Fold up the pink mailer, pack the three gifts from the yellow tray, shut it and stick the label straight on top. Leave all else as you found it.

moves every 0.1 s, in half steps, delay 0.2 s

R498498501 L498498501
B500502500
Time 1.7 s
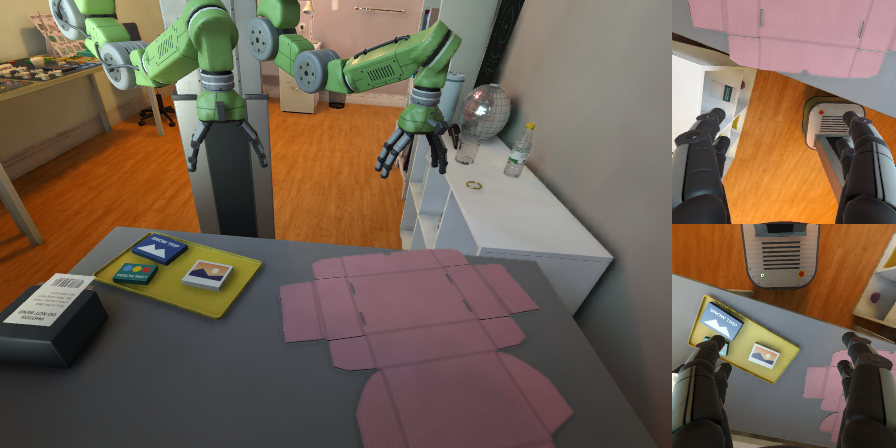C535 R445580421500600500596500527126t518426647i518574647m482574647r482426647e384543461 L548583432500600500404500473126t518574647i518426647m482426647r482574647e490542478

B501508499
B503518498
R502500503 B504527497
B505535497
B506543497
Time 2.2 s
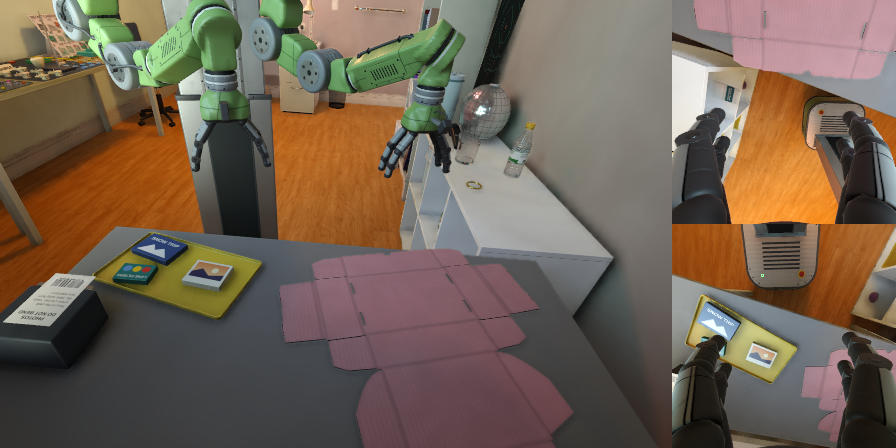C535 R448579421500600500596500526126t518426647i518574647m482574647r482426647e387542462 L551582432501600500403501474126t518574647i518426647m482426647r482574647e493542478

B507550496
B508555495
B508559494
B509562494
B509564494
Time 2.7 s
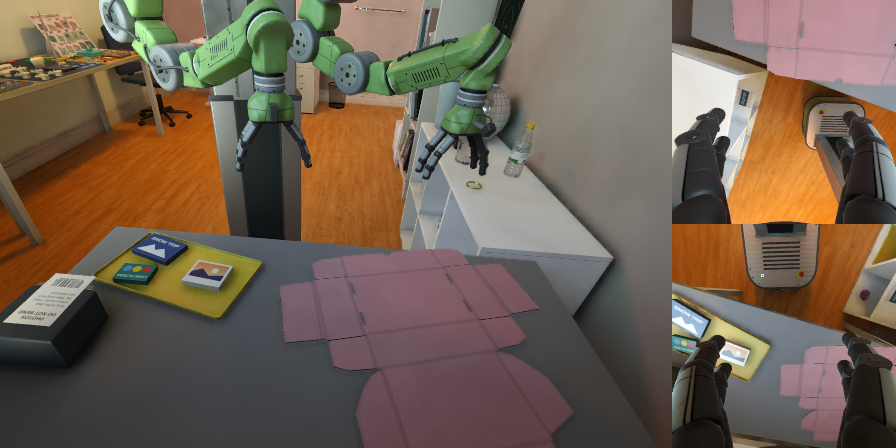C535 R472580424500600500597500525126t518426647i518574647m482574647r482426647e409542465 L575583433500600500403500475126t518574647i518426647m482426647r482574647e515542480

B510565494
B509565494
B509562495
B508559495
B508554495
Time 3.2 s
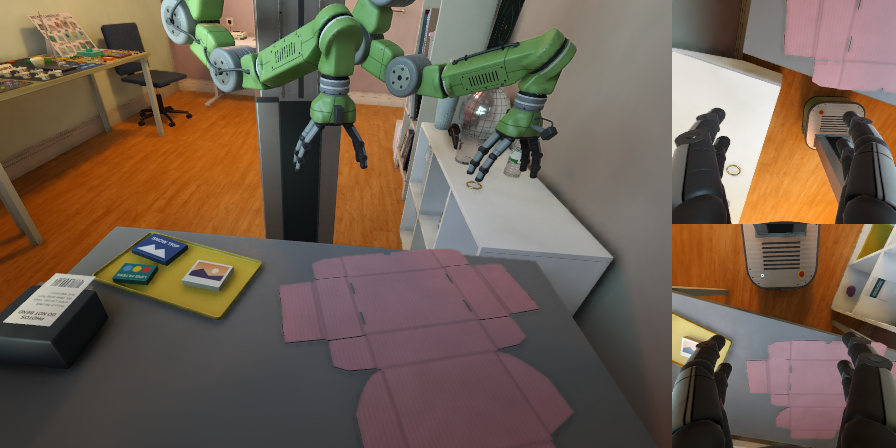C535 R504580427500600500597500523126t518426647i518574647m482574647r482426647e441542469 L607583434500600500403500477126t518574647i518426647m482426647r482574647e548542482

B507548495
B506542496
B505534497
B504526498
B502517499
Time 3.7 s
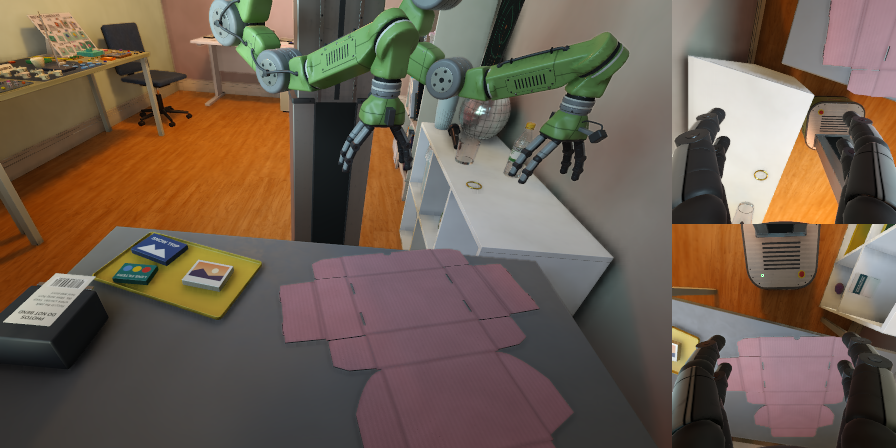C535 R528580429500600500598500521126t518426647i518574647m482574647r482426647e467542472 L632583434500600500402500479126t518574647i518426647m482426647r482574647e574542483

B501509499
hold
hold
hold
hold
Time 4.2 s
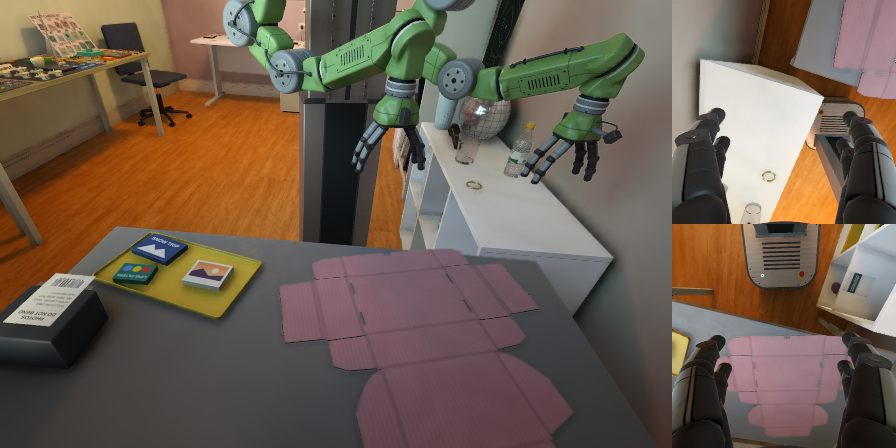C535 R533580429500600500598500521126t518426647i518574647m482574647r482426647e475542473 L638583434500600500402500479126t518574647i518426647m482426647r482574647e582542484

hold
hold
hold
hold
hold
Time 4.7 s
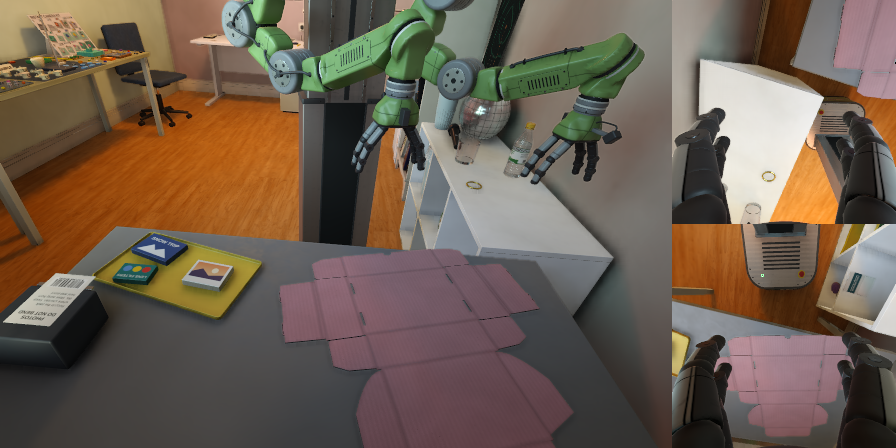C535 R534580429500600500598500521126t518426647i518574647m482574647r482426647e475542473 L638583434500600500402500479126t518574647i518426647m482426647r482574647e582542483

hold
hold
hold
hold
hold
hold
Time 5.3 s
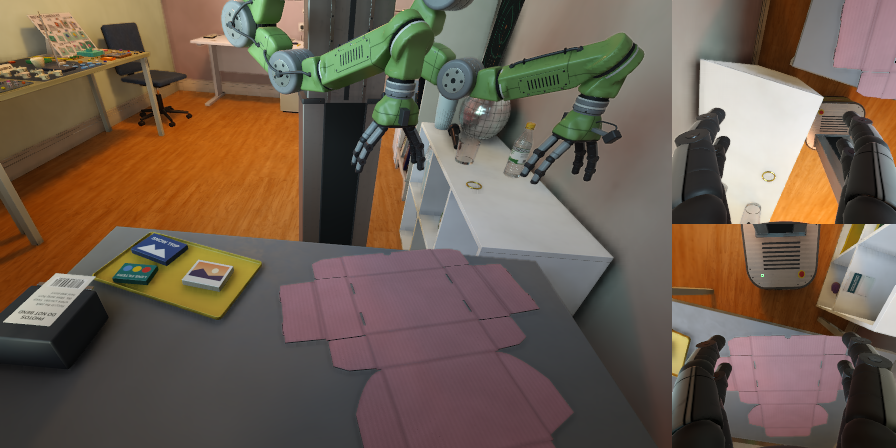C535 R533580429500600500598500521126t518426647i518574647m482574647r482426647e475542473 L637583434500600500402500479126t518574647i518426647m482426647r482574647e582542483

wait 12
R469518476500500497500t500504500i500496500m500496500r500504500 L478506494498534501500t500495500i500505500m500505500r500495500
R441538447501500492500t500510500i500490500m500490500r500510500 L459514486498570504500t500490500i500510500m500510500r500490500
R423548433502502489500t500512500i500488500m500488500r500511500 L447520479498588504500t500488500i500512500m500512500r500488500
R423548433502502489500t500510500i500489500m500489500r500511500e484530509 L447520479498590504500t500490500i500511500m500511500r500489500
R425548433501500492500t500507500i500489500m500489500r500511500 L448520481496588505500t500493500i500511500m500511500r500489500
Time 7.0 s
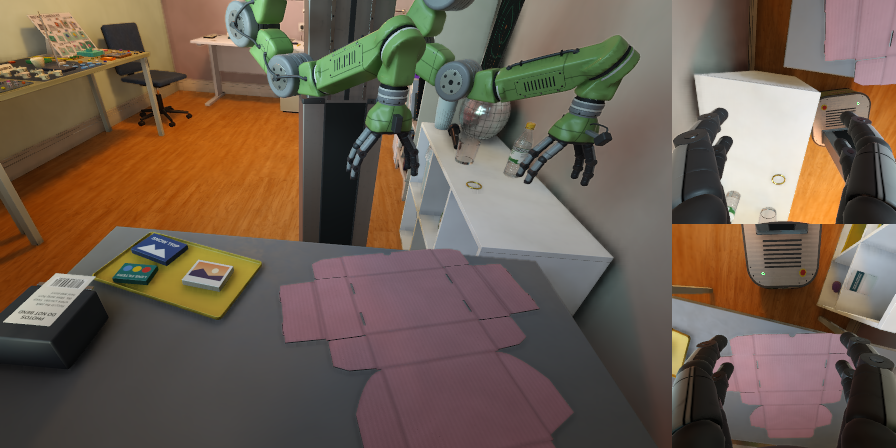C535 R528583424502600501598498521122t518431647i518569647m482569647r482431647e474546474 L634585433499600499400499502122t518569647i518431647m482431647r482569647e581544484

R427548435501500492500t500505500i500489500m500489500r500511500e496514501 L450520483496588505500t500495500i500511500m500511500r500489500e485510506
R427546435500500490500t500505500i500489500m500489500r500511500e497506500 L450518480494588505500t500495500i500511500m500511500r500489500e483504508
R425548433498502491500t500506500i500489500m500489500r500511500e499502498 L450520480494588505500t500494499i500511499m500511499r500489499e483506508
R425548433500502493500t500507499i500489495m500489495r500511495 L448520481492590503500t500493500i500511495m500511495r500489495e486508508
R431544437500500493500t500508499i500489491m500489491r500511491e503510480 L448520481492588503500t500492500i500512490m500512490r500488490e488510507
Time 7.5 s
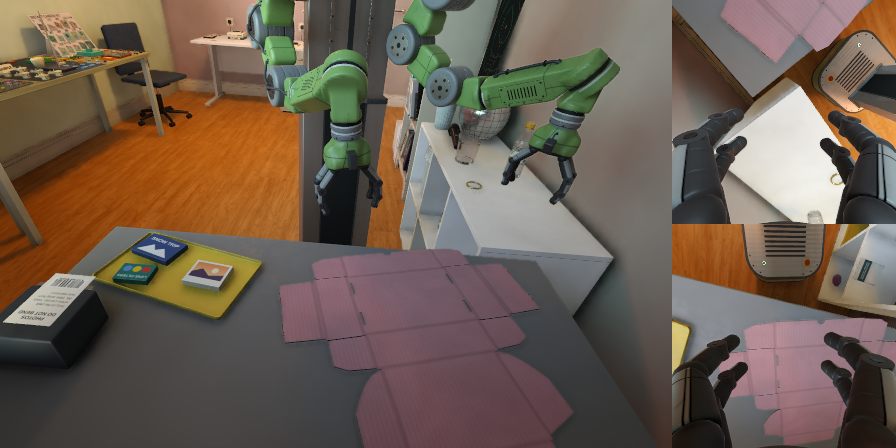C535 R509596407512599503597488520092t518444647i518552647m482552647r482448647e471551474 L621590427495600499431497572092t518556647i518448647m482448647r482552647e577548485

R454528459t500509499i500488485m500488485r500512485 L450518480491588504500t500491499i500513485m500513485r500487485
R481508484499500498500t500509496i500491488m500491488r500510488 L450518480491588504500t500491495i500507490m500507490r500493490
Rt500509492i500496493m500496493r500504493 L451520481490588503500t500491492i500504493m500504493r500496493
Rt500509489i500498497m500498497r500502497 L450520483490588503500t500491489i500502497m500502497r500498497
Rt500510490i500500499m500500499r500499500 L451520481488588504500t500490490i500500499m500500499r500500499
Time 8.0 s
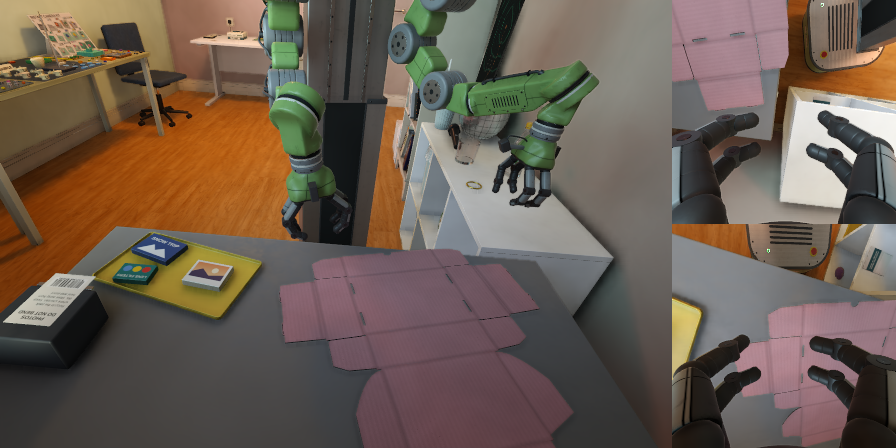C535 R496605395518598504596482520061t518456645i518533634m482533634r482467634e472553468 L608595422491600498503502600060t518543645i518467633m482467633r482533633e574551486

Rt500509498i500493497m500493497r500507497 L450518480488588504500t500491498i500507498m500507498r500493498
R500500500t500497503i500499500m500499500r500501500 L450520480487588502500t500503502i500501500m500501500r500499500
Rt500499499 L450520480487588502500t500501499
Rt500502496i500499500m500499500r500502500 L448520481485588504500t500499497i500502499m500502499r500498499
Rt500502496i500502500m500502500r500498500 L452518483485582504500t500497494i500498500m500498500r500502500
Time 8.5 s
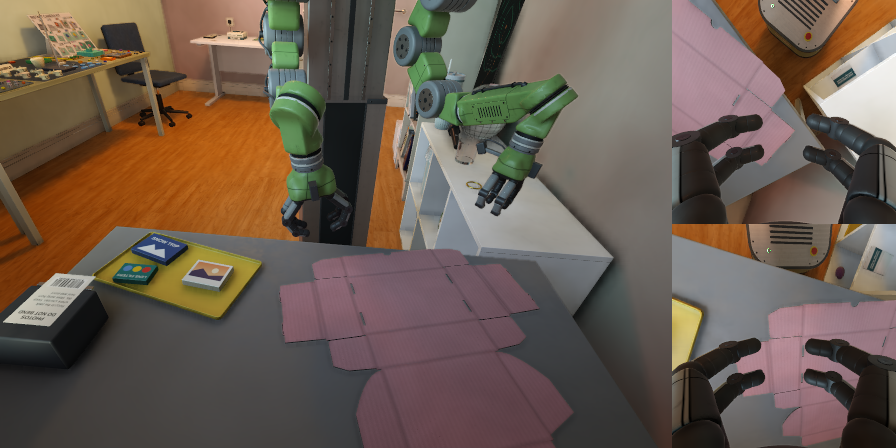C535 R496605395517598503597483519043t518468636i518528630m482528630r482472630e472553468 L595601417487599497572512568044t518531636i518472630m482472630r482528630e572557486

Rt500502497 L470510490490552503500
L489504498496522501500
Rt500500498r500499500
Rt500500499
hold
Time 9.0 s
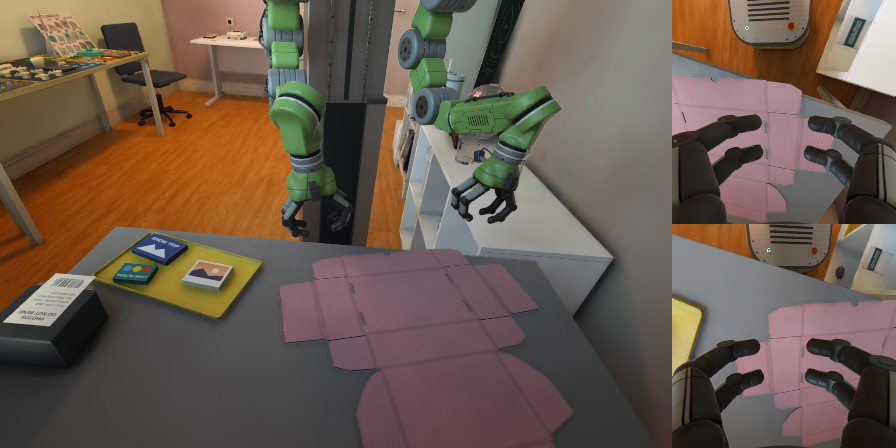C535 R496605395517598503597483519045t518469632i518531630m482531630r482469630e472553468 L586604413483598497597517519045t518531630i518470630m482470630r482530630e571561486

hold
R500498503
L500498503
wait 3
R500504503 L500502503
R500514503e500516500 L500514503e500514500
R500530503e500532500 L498530501e500532500
R498546501e500544500 L500544500e500546500
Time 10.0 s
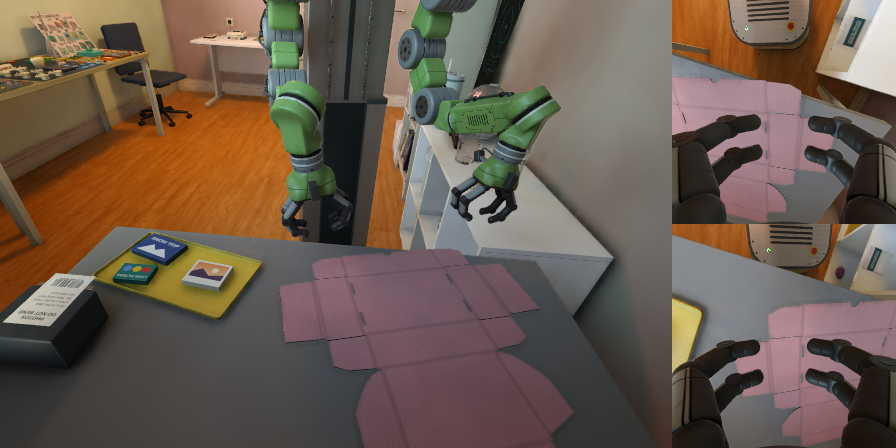C535 R496605395517598503597483519046t518469631i518531630m482531630r482469630e472553469 L586605413483598497597517519046t518531630i518469630m482469630r482531630e571561486

R500556500e500550500 L500554500e500550500
R500554500e500550500 L501554502e500550500
R501548502e500548500 L498548501e500550500
R500544503e500548500 L498546501e500548500
R500544503e500548500 L500546503e500548500
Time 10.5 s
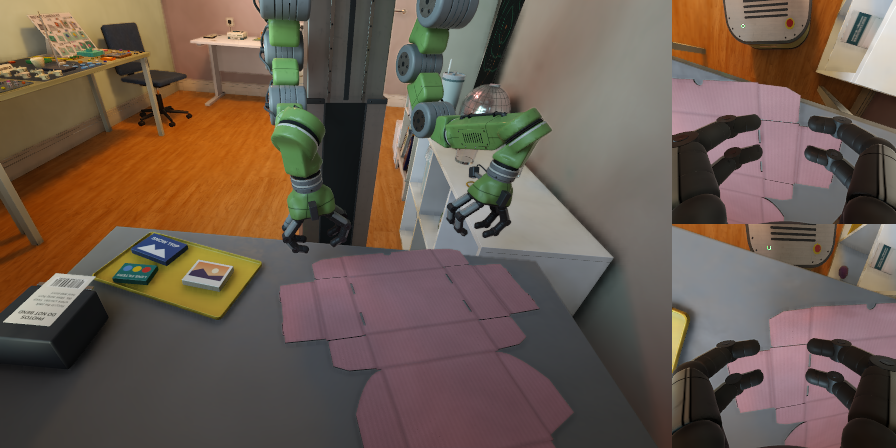C535 R496616395517598504596483520046t518469631i518531630m482531630r482469630e472563469 L586616413483598497597517519046t518531630i518469630m482469630r482531630e571572486

R498544501e500548500 L500544503e500546500
R498536501e500542497 L500536503e500542500
R498522501e500530497 L498522501e500530497
hold
hold
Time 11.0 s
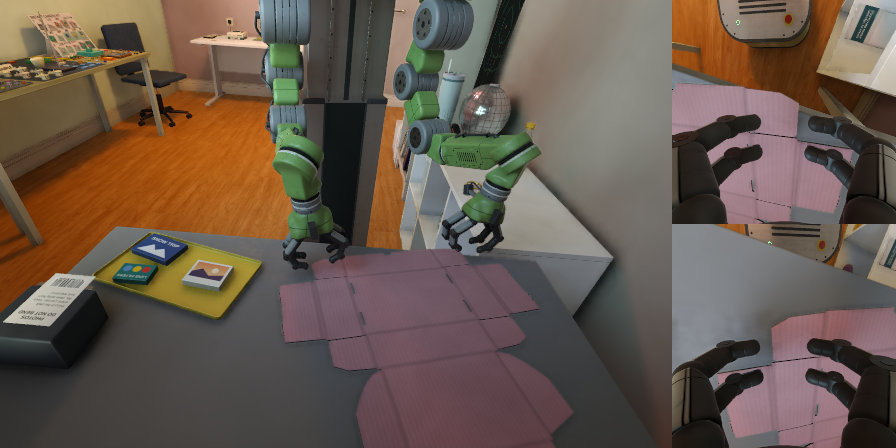C535 R496628395517598503597482519046t518469631i518531630m482531630r482469630e472575469 L586628413483598497597517519046t518531630i518469630m482469630r482531630e571584486

R501500502 L500500503
hold
hold
R504520502 L498522501
R507540502 L497540500
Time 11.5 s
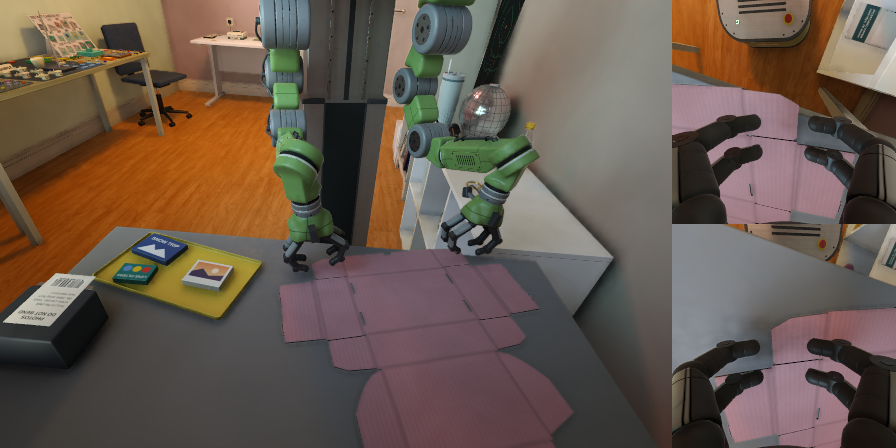C535 R496629395517598503597482519046t518469631i518531630m482531630r482469630e472577469 L586628413483598496597517519046t518531630i518469630m482469630r482531630e571586486

R508540504 L497540500
R504524502 L497520500
L498508501
hold
Rr500499501 L498502501
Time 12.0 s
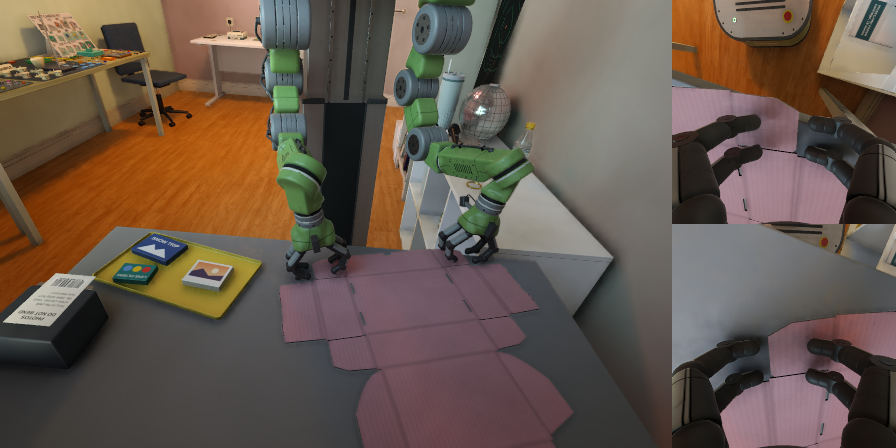C535 R497635395517599503597483520045t518470630i518531630m482531630r482470630e472579469 L585635413483598497597517519046t518531630i518469630m482469630r482531630e571588486

Rt500499501 Lr500501501
hold
Lr500501502
R502506503 L496502501
R514504505t500499502r500498502 L486502498
R525504506 L476502495r500501502
R522502506t500499502 L480500497
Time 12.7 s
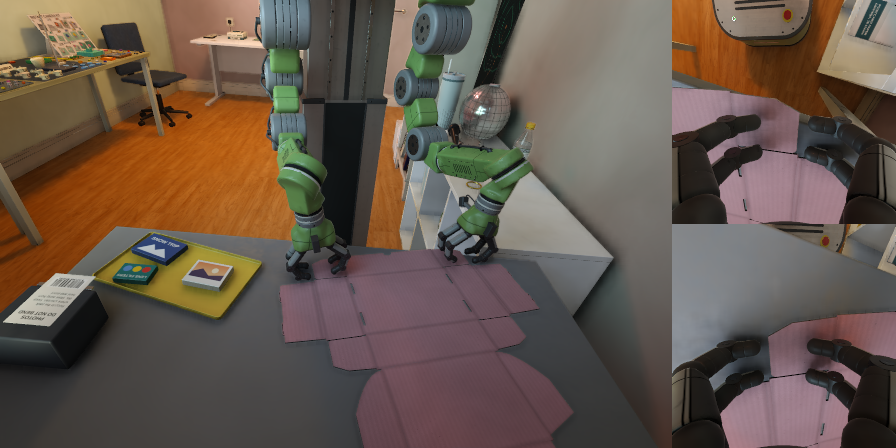C535 R497635396516599503597483520045t518469630i518531630m482531630r482470630e472579469 L585635413483599496597517519046t518531630i518469630m482469630r482531630e571589487

R511498504 L490496500
R505484504 L493484500
R508468504t500503499i500497499m500497499r500503499 L490466500i500502500m500502500r500497500
R518446507t500506498i500494499m500494499r500507498 L482446499t500495499i500506498m500506498r500493497
R530436510 L469436496i500506499m500506499
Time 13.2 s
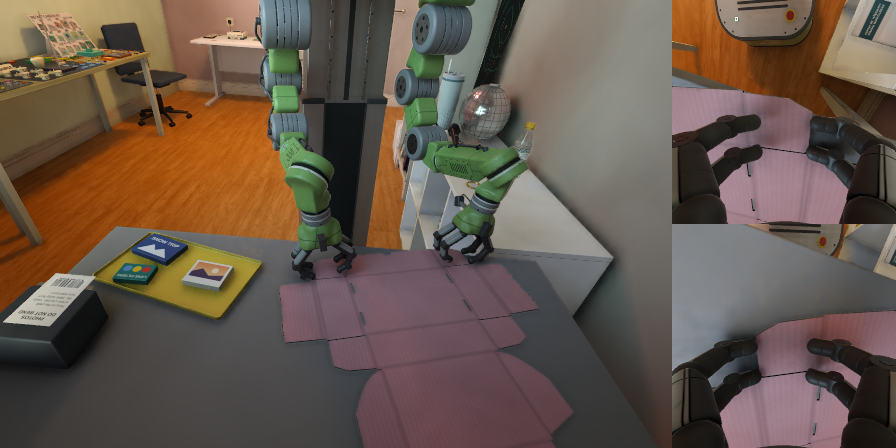C535 R501634396516599503597483520049t518466632i518531630m482531630r482467632e472579469 L582634412483599497597517519048t518533631i518469630m482469630r482533632e570588487

R547436513i500496499m500496499r500508498 L454440492i500504499m500504499
R558450514502500496500i500499500m500499500 L442450489501500504500i500501500m500501500
R569468516504500492500t500503500i500501500m500501500r500504500 L432468486499500508500t500498501i500499501m500499501r500496500
R573482518504500489500t500502500i500502501m500502501r500502500e510500490 L426482485498500511500t500499501i500498501m500498501
R575500517504500485500t500500501i500503501m500503501r500500501 L425500486498500514500i500497501m500497501r500500501e493496500
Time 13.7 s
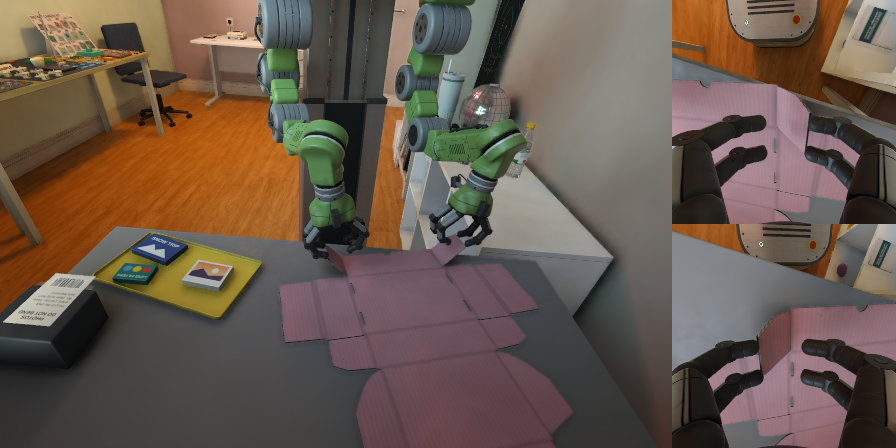C535 R508619398517599503597483519040t518469630i518525629m482525629r482470630e473572467 L574619411484599496597517520039t518530629i518475629m482475629r482530629e569581485

R569518516505500484500t500499501i500503501m500503501r500498501 L430518487498500517500t500502501
R546540511503500488500 L454542492i500497501m500497501r500502502
R519562506t500497502i500502500m500502500r500496502 L480562497t500503502i500498500m500498500
R506566501t500498501i500503501m500503501r500496502 L494564499t500501501i500498500m500498500r500503501
R502560503i500502500m500502500 L497560502t500501501i500498500m500498500r500503501
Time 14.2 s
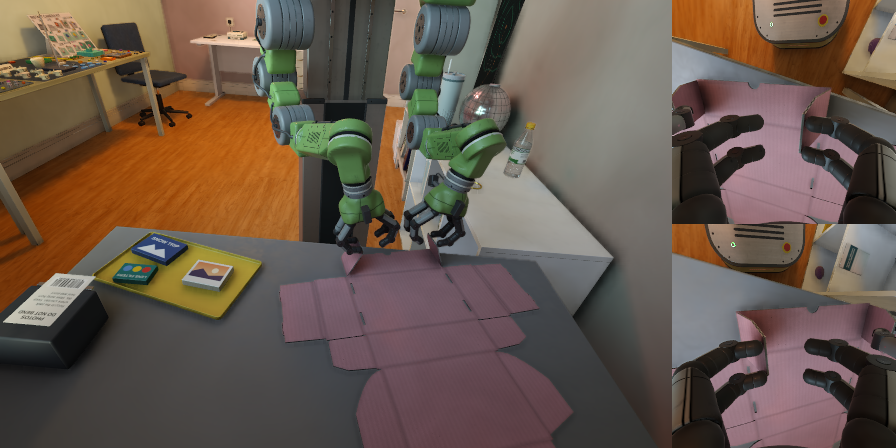C535 R525620401526596506595474519041t518471630i518528630m482528630r482472629e476574466 L558620408475597495595526519041t518529630i518472630m482472630r482528629e568581485

R501542504t500498500 L497542502498500501500r500503501
R497518502t500499500 L501520502t500501500r500503501
R480490497498500504500 L519490506500500497500
R462472493499500508500 L537472510501500492500
R445472486497500512500 L556472511502500486500
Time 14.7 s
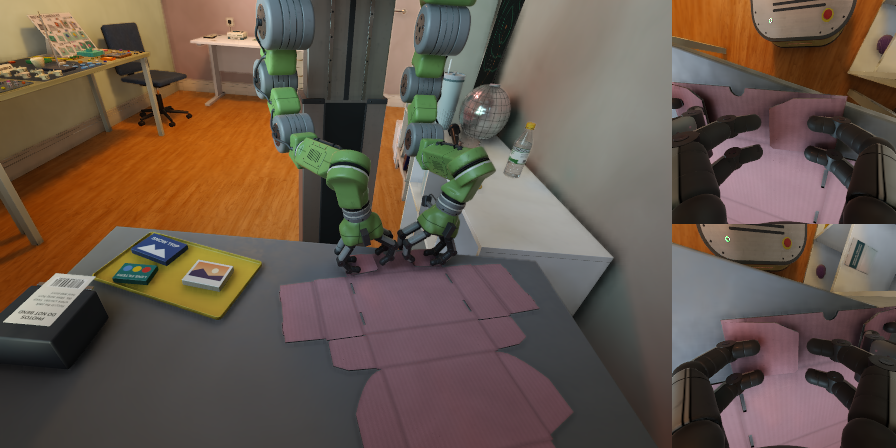C535 R526632401527596506594473519045t518469630i518531630m482531630r482470630e475579467 L557633407473596495594527519045t518530630i518469630m482469630r482531630e568586486

R438486477496500515500i500499500m500499500 L566486505504500485500r500499500
R452502446498500514500 L566500471505500486500i500506499m500506499
R476516411i500488499m500489499 L559514429i500513499m500513499
R489524388i500480499m500489499 L557522403i500520499m500513499
R486526381i500475497m500497500r500501500 L563524398i500526497m500503500
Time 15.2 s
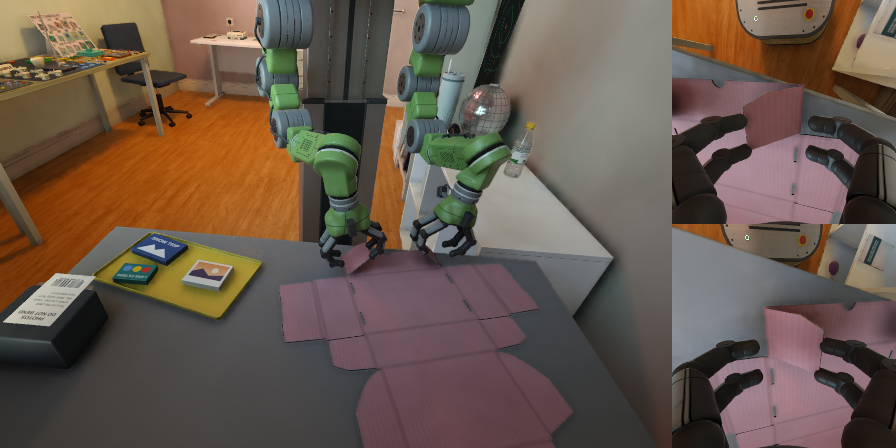C535 R515626396520598502596480520061t518469631i518546631m482538631r482469631e475576464 L568626407481598495596520519062t518531630i518453631m482460631r482532631e569583483

R475532386i500470495 L571530405i500531495m500499500
R485506389i500492498m500502500 L561506405t500500501i500508498
R482498399i500503501 L559498416i500497500
R479496401i500507502 L557496420496500498500t500499500i500493502
R481502397 L558498414t500500499
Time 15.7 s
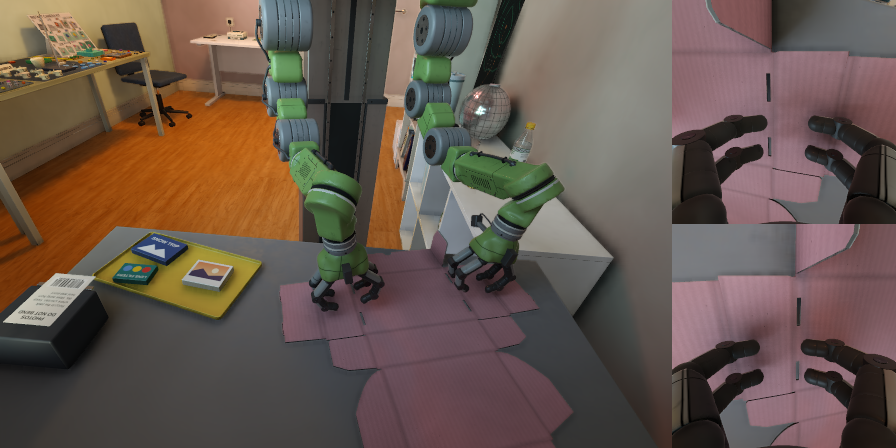C535 R512630367517598505596482519039t518469631i518524628m482530630r482469631e480573440 L583630381482598498596518520039t518531631i518476629m482470630r482531631e576578458

R485508399 L555506414i500497501
R491524427 L538522437
R498536464 L515536466
R501528492 L501526492
Rr500499500
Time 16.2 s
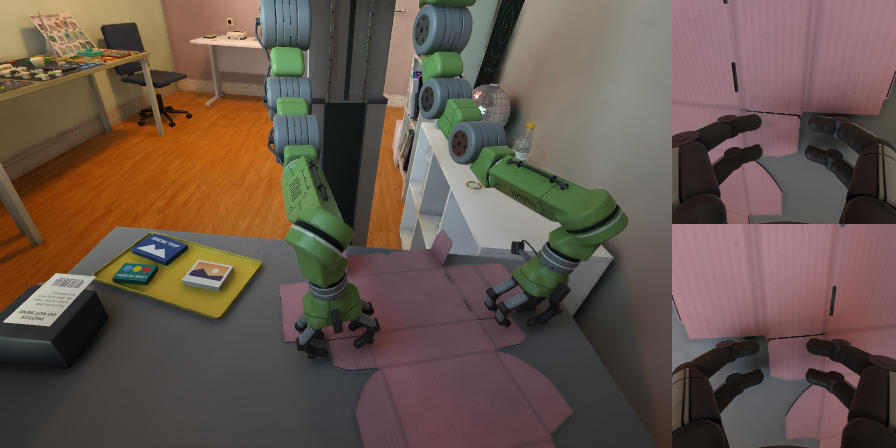C535 R508632344517598505596482519045t518469631i518530630m482531630r482469631e482564417 L596632361482598498597518519046t518531630i518470631m482469630r482531631e585567437

Lt500500501
Rr500498501
R504506502 L496504501
R515506506r500497501 L484504499r500502501
R524504509 L473504498
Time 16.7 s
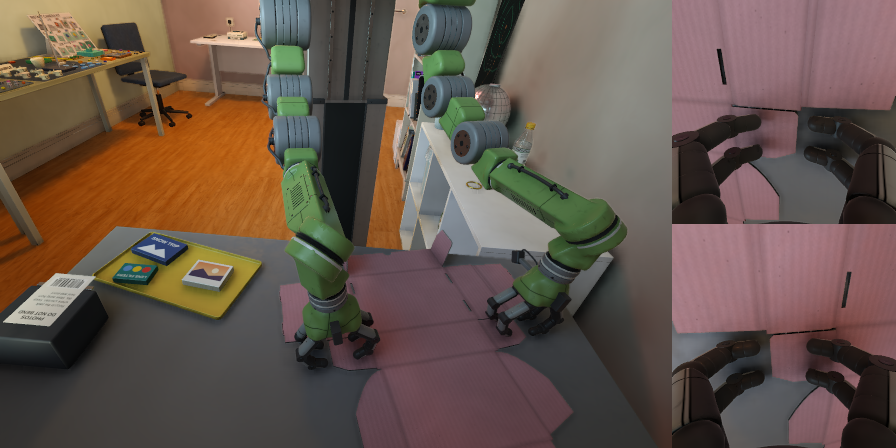C535 R508635342517599503597483520045t518469630i518530630m482531630r482470630e482564416 L596635360484599497597517519045t518530630i518469631m482469630r482530630e585567436

R522502509t500500501r500498501 L476502498
R512496506t500500501 L487496500t500501501
R506484505t500501501r500500501 L491482502t500500501e499502498
R509466506t500502501 L490466500r500500501
R519446508r500502500 L482446499t500498500
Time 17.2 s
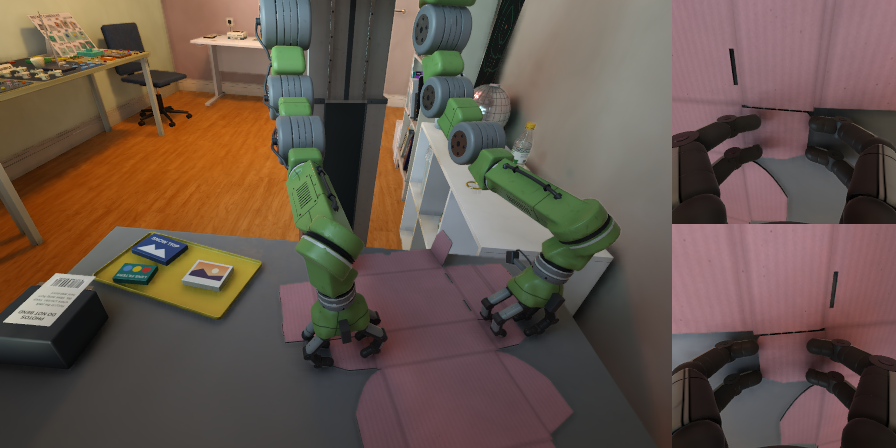C535 R511635343516599503597483519047t518467631i518530630m482531630r482467631e484564416 L593635359484599497597516519047t518532631i518469631m482469630r482532631e583567436

R530434510 L468434497t500497499r500498500
R545436514t500505499 L452436493500500503500t500495498
R559448516502500496500t500506498r500503499e525482496 L440448490
R569466516504500492500r500504499 L430466487500500507500t500494498r500496499
R576482518504500489500 L423482487498500511500t500495499
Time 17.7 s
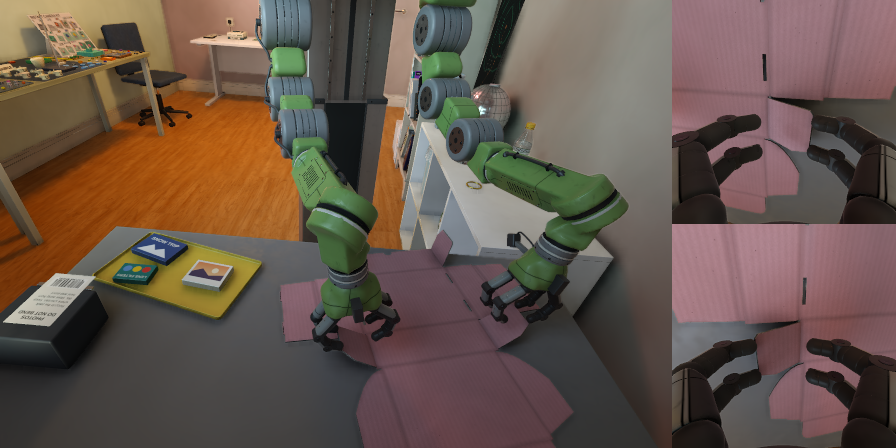C535 R516622344516599503597483520048t518466632i518530630m482531630r482467631e486560417 L588622358484599496597517519049t518534632i518469631m482469630r482533631e581565436

R576502518505500486500t500504500 L422502486498500514500t500496500
R570520517504500485500r500498501 L429520488498500517500
R547544513t500500501r500496502 L452542493t500501502
R520562507502500493500t500497502r500494503 L479562498500500507500t500503502r500505503
R507564502t500497501r500497501 L493566498t500503501r500503501
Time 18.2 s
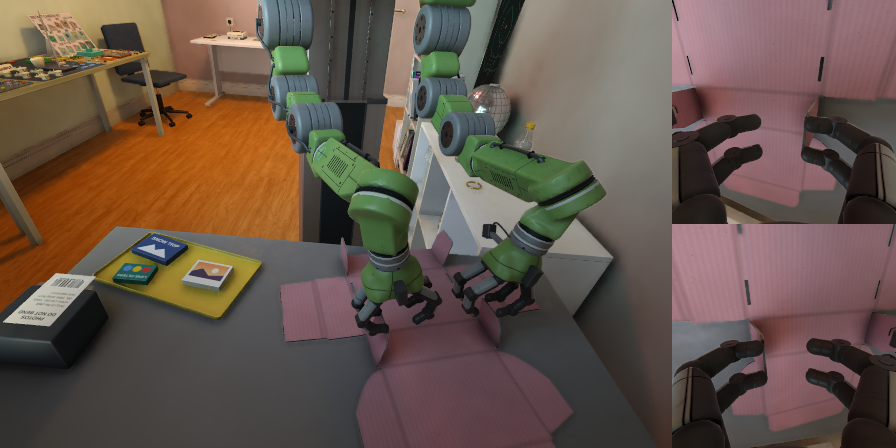C535 R534617348524597505595475519040t518474629i518530630m482531630r482474628e492558417 L570617355476597494595525519041t518526629i518469631m482469630r482526628e575563435

R501560504t500497501r500499500 L497560502
R499542506 L498540504t500502501
R498518504498502501500 L501518504t500501500
R482488499498502504500t500499500 L516490508499500496500t500501500
R462472496497500510500 L536472511501500492500
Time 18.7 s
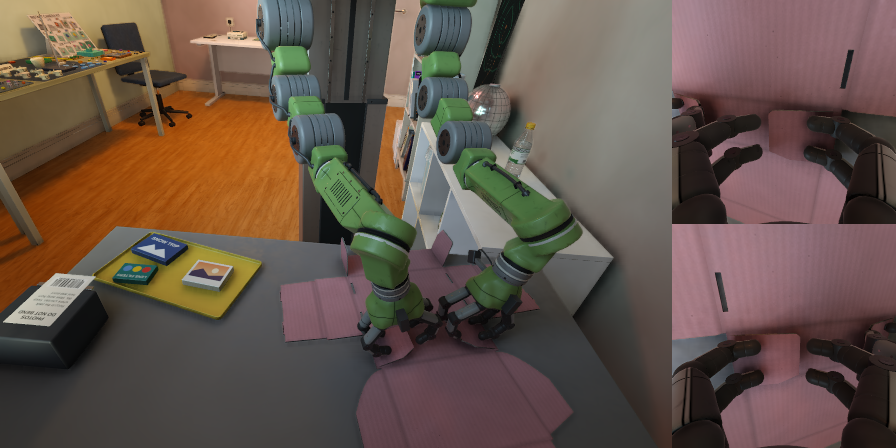C535 R536632348527596506594472519044t518470631i518530630m482531630r482470630e493563417 L568632354473596495594527519045t518530631i518469631m482469630r482530630e575567435

R442472493497500512500r500499501 L555470517502500486500r500502500
R430486500496500515500i500499500 L563484528504500485500r500501500
R432502533500500513500m500495499 L547502560505500486500m500505500
R438518571i500488499m500488498 L527516590i500512498m500512498
R430528587503496508500i500482498m500482498 L526526605506504495500i500518498m500518498e498562584
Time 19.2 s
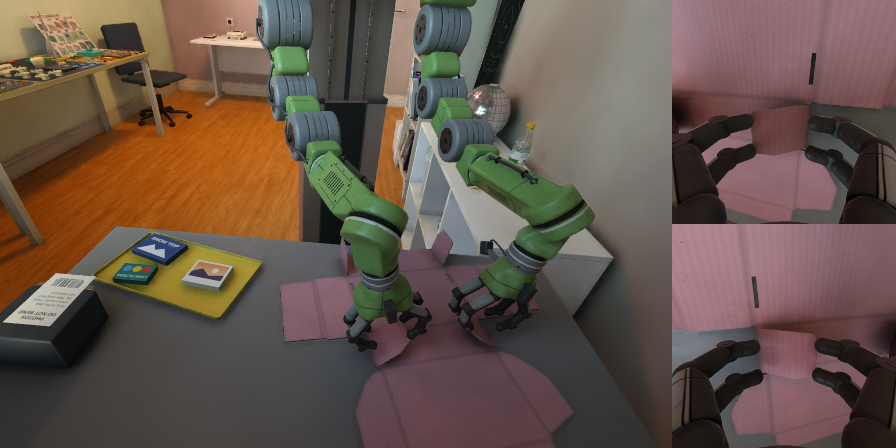C535 R528626347521598503596479519056t518469631i518541632m482541632r482469631e490562418 L576626356480598494596521519056t518531631i518459632m482459632r482531631e577566436

R416532578503490508500i500477498m500477497 L545530604506508495500i500523497m500523497
R395542553503484510500i500473497m500473496 L573540591508516494500i500526496m500526495
R381558531505478514500t500500501i500471496m500471495 L596554578510522490500i500529496m500528495
R521510492503502500500i500473498m500475496 L488512484503498500500i500529497m500527496
Ri500497501m500493499 Li500509501m500510500r500499500
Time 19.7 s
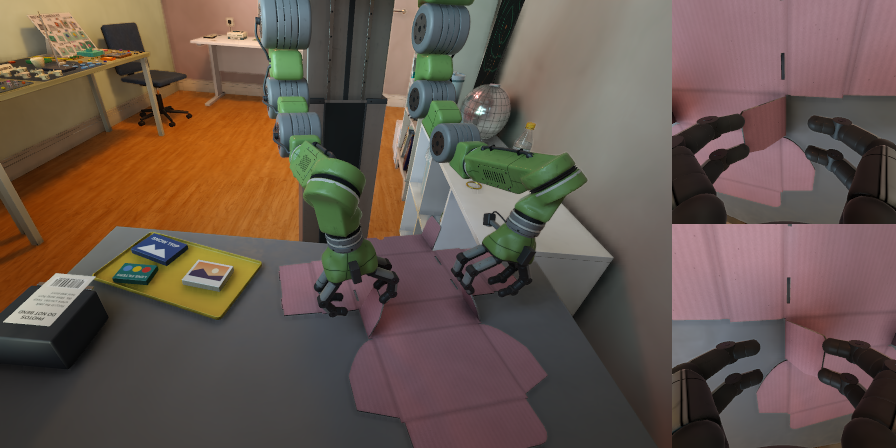C535 R513620361523597500595477523057t518469631i518542628m482541629r482469631e481568433 L583621374479597492596522514059t518531631i518456629m482457630r482532631e579574452

R556460485i500508502m500506502 Li500494503m500496502
Ri500511503m500511504 Li500489503m500489503
Rt500500499i500508502m500511503 L496490508498500497500i500491502m500489503
Li500495501
L500502500
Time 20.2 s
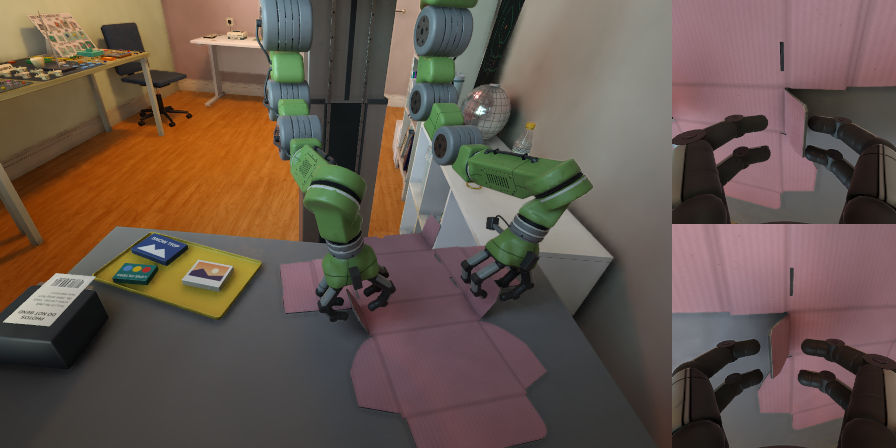C535 R516622359523597502595477522041t518469632i518527630m482524629r482469631e482568433 L582623372478597493596523516041t518531631i518474630m482476629r482531631e578574451

Ri500501500
R507498502 L491496502
R525490516501502502500 L465484506504496502500
R544486525504502502500 L437476509506494505500
R555486527506502501500 L421478501504496509500
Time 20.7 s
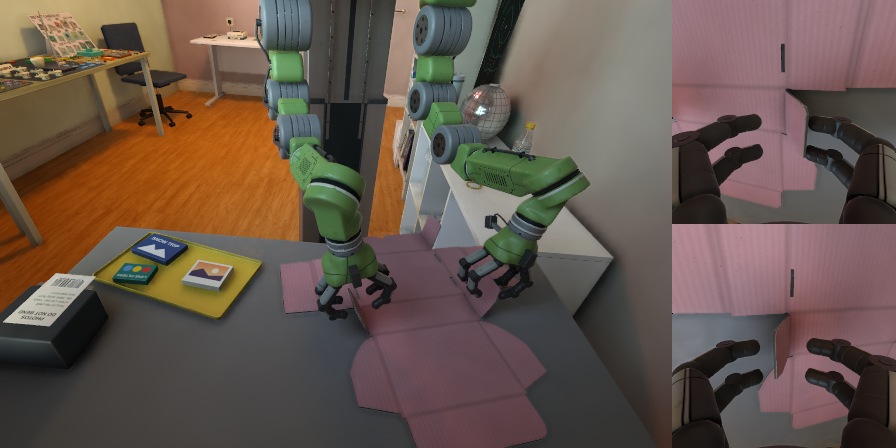C535 R517622359523597502595477522045t518469631i518531631m482531631r482469631e482568433 L581623372479597493596522516045t518531631i518470631m482469631r482531631e577574452

R558488524505502496500 L430492493500498510500
R559488519504502492500 L457526492
R554500515504500492500 L483552498
R534526509 L496566501500500503500
R512554506500500497500 L498558501
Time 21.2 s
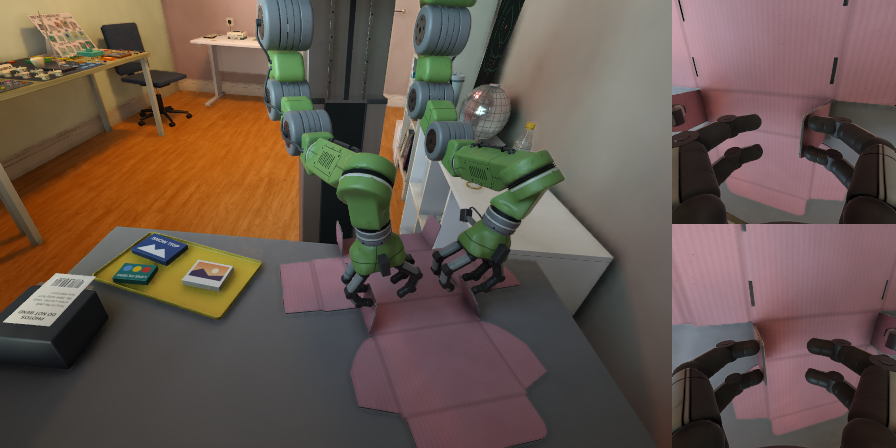C535 R530619365524597505595475519046t518469631i518531631m482531631r482469631e487566434 L566621372474596494594527520046t518531631i518470631m482469631r482531631e573573451

R502566503 L498540501
R500560503 L500512503
R500538503 L500476503r500501501
R500512503 L500450503r500501500
R498476501 L498436501
